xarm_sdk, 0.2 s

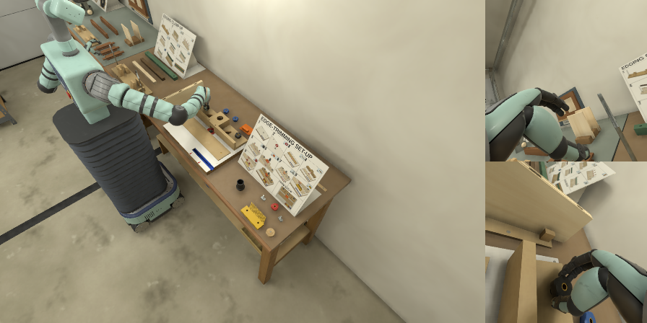R 512 -219 66, 0 0 -100, 68 73 0, 27, tips 9 20 104, 21 58 105, 5 61 105. L 253 619 172, 78 14 -61, -46 -54 -71, 60, tips 12 -3 104, 18 -76 105, 4 -76 105. Base. Camera -139 -1324 1182, 39 46 -80, 76 -65 0
right.set_servo_cartesian([512.5, -219.4, 66.3, -179.9, 0.0, 137.0])
right.set_gripper_position(290)
right.move_thumb(8.5, 19.7, 104.0)
right.move_index(20.8, 58.5, 104.9)
right.move_middle(5.4, 61.1, 105.2)
left.set_servo_cartesian([252.6, 619.1, 172.2, -130.7, -20.8, -62.8])
left.set_gripper_position(635)
left.move_thumb(12.4, -3.0, 104.1)
left.move_index(18.0, -75.7, 105.3)
left.move_middle(3.5, -76.0, 105.4)
base.move(0.0, 0.0, 0.0)

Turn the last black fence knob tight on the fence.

right.set_servo_cartesian([513.9, -221.4, 67.1, -179.9, 0.0, 125.3])
right.set_gripper_position(129)
right.move_thumb(19.5, 54.7, 88.0)
right.move_index(17.6, 41.4, 99.2)
right.move_middle(4.3, 41.6, 97.2)
left.set_servo_cartesian([252.8, 618.7, 172.4, -130.7, -20.7, -62.8])
left.set_gripper_position(640)
left.move_thumb(12.5, -2.5, 103.9)
left.move_index(18.0, -76.0, 105.5)
left.move_middle(3.5, -76.7, 105.4)
base.move(0.1, 0.0, 0.0)
